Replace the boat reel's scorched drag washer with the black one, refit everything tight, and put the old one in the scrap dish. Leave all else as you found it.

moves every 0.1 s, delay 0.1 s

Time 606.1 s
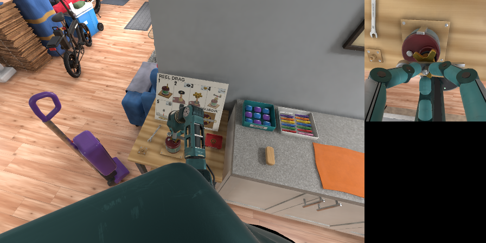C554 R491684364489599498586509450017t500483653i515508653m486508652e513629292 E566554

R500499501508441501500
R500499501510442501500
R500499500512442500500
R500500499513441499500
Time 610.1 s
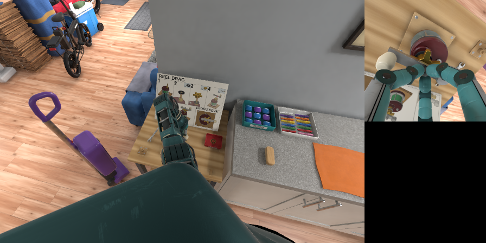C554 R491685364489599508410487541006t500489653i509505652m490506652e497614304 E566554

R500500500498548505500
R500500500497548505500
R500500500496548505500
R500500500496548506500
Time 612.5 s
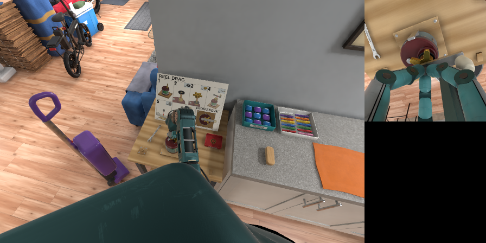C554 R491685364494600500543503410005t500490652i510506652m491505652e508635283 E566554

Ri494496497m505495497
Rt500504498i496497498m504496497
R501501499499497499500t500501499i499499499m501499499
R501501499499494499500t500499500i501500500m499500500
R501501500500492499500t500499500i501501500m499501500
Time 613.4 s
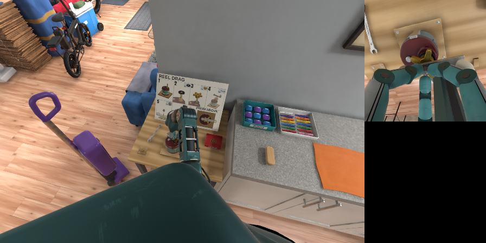C554 R491685364495600499565503424011t500487652i512507652m489507652e510633286 E566554

R501499501503446500500i501501500m498501500
R500499501504442500500t500498500
R500499501504441500500m499500501
R500499500506441500500i501500501
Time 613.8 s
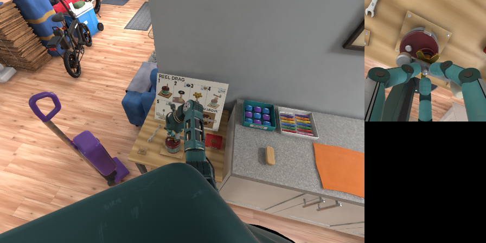C554 R491685364496600500599504490016t500483652i514508652m486508652e512624297 E566554

R500499500508441500500
R500500499509441499500
R500499499509441497500
R499499499508441495500
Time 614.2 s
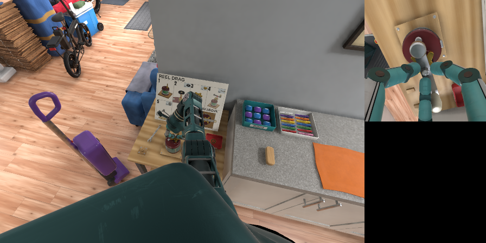C554 R491685364494600507581501559018t500483652i515509653m485508653e510615305 E566554

R499499500508441494500m499501500
R499499500506441494500
R500500499505442493500
R500499500504442492500
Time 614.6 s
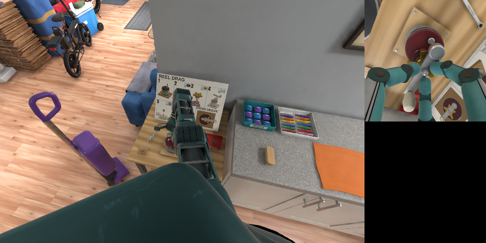C554 R491685364493599512510489599018t500483652i515509653m485509653e504605312 E566554

R499500500503441492500
R499499501502441492500
R499501500501441493500
R499501501500441494500
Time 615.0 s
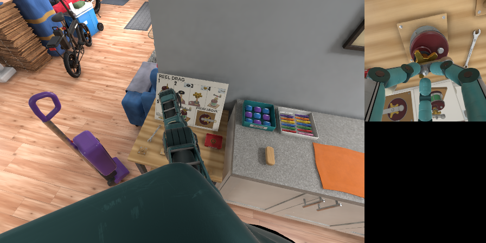C554 R491684364493599510426488567018t500483652i515509653m485509653e496612306 E566554

R499501501499440495500
R500500501498441496500
R500500500498441496500
R500500500500440498500
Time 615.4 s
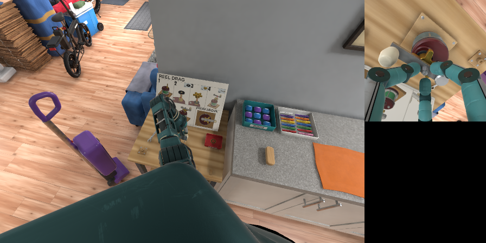C554 R491684364494600501401494489018t500483652i515509653m485509653e495622297 E566554

R500501499501442499500
R501501499502452500500
R501501499503464500500
R501501500502479500500
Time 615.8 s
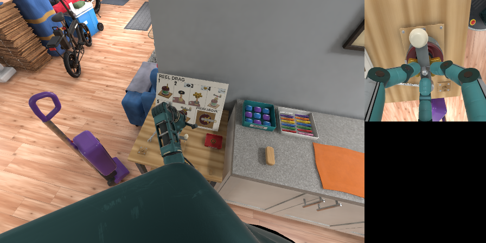C554 R491684364496600499434496425018t500483652i515509653m485509653e499632287 E566554

hold
hold
hold
R500500500500495500500t500502500i497498500m503498500
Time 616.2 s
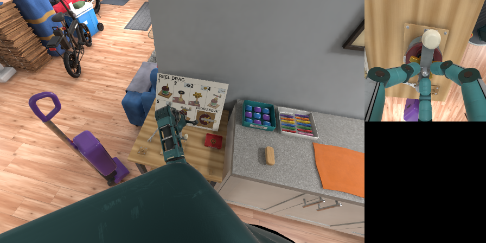C554 R491685364496600499444497417018t500483652i515509653m485509653e500632286 E566554

R500500499500491500500t500504500i495497500m504497500
R500500499500492501500t500504500
R500500500500499501500t500504501i495497500m505497500
R499500500500513500500t500504501i495497500m505497500
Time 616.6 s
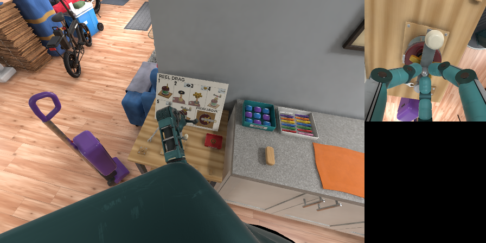C554 R491685364496600499451497413011t500486652i512507653m488507653e500633285 E566554

R499500500499527499500t500505500i495497500m503499500
R499501500498539499500t500503498i496498498m503498498
R500501500498545499500t500506496i492495494m507496495
R499501500499548500500t500506496i491495494m508495495
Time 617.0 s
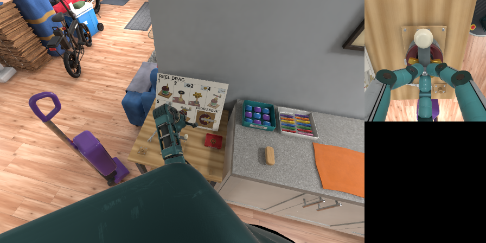C554 R491685364496600499421496439007t500488653i509505654m490506653e497628292 E566554

R500500500501549500500i492495495
R500500500502549501500
R500500500503548502500
R500500499502548503500
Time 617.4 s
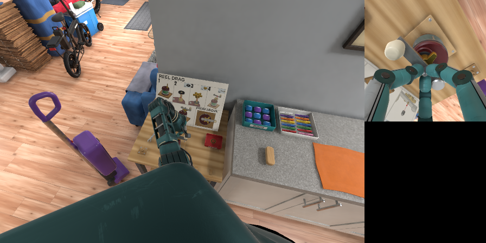C554 R491685364496600503400496495006t500488652i509505653m490506652e494621298 E566554

R500500499502548504500
R500500500501548504500
R500500500501548505500
R500500500501548506500
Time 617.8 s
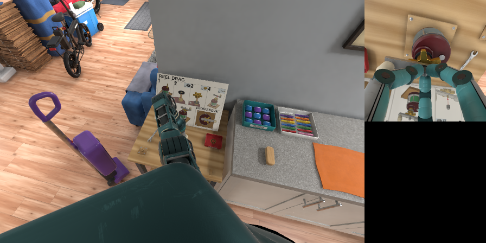C554 R491685364496599510419491558006t500488652i509505653m490506653e495611306 E566554

R500500500500549506500
R500500500499548506500
R500500500498548506500
R500500500497548506500
